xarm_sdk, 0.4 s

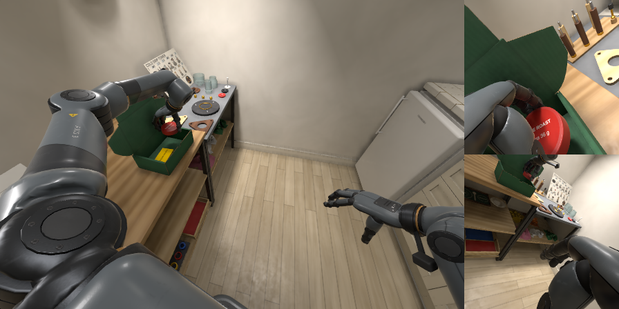R 469 -136 927, 5 13 -99, 50 85 14, 96, tips 17 -13 122, 29 106 123, 6 107 125, -18 108 121. L 575 615 914, 0 2 -100, 20 -98 -2, 72, tips 17 -3 124, 27 -90 125, 6 -93 125, -16 -86 121. Base. Head 29 45. Camera 122 40 1401, 62 34 -70, 48 -88 0
right.set_servo_cartesian([469.2, -136.3, 926.5, 172.1, -1.0, 149.7])
right.set_gripper_position(850)
right.move_thumb(16.8, -13.0, 121.8)
right.move_index(29.1, 106.0, 123.5)
right.move_middle(5.6, 107.0, 124.5)
right.move_ring(-18.0, 107.5, 121.3)
left.set_servo_cartesian([574.6, 614.5, 914.0, -178.8, -0.4, 11.7])
left.set_gripper_position(634)
left.move_thumb(16.6, -3.1, 124.0)
left.move_index(27.5, -89.9, 124.7)
left.move_middle(5.6, -92.5, 124.5)
left.move_ring(-16.1, -85.9, 121.2)
base.move(0.0, 0.0, 0.0)
head.move(28.7, 44.8)

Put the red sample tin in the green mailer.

right.set_servo_cartesian([468.8, -136.4, 926.7, 172.1, -1.0, 149.7])
right.move_thumb(16.7, -13.0, 121.6)
right.move_index(29.4, 105.7, 123.5)
right.move_middle(5.6, 107.4, 124.4)
right.move_ring(-18.4, 107.5, 121.4)
left.set_servo_cartesian([574.5, 614.9, 894.5, -178.9, -0.4, 11.7])
left.set_gripper_position(506)
left.move_thumb(18.1, -27.2, 122.9)
left.move_index(26.5, -75.5, 124.8)
left.move_middle(5.6, -84.3, 124.5)
left.move_ring(-16.1, -85.7, 121.2)
